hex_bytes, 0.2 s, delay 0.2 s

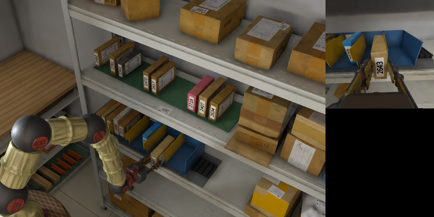R -40 1406 1180, 53 34 78, 82 0 -57, 41. Base. Camera 1483, 0 67 75, 100 0 0

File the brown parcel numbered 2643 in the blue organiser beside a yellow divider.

8017FB80C800800800930800800800
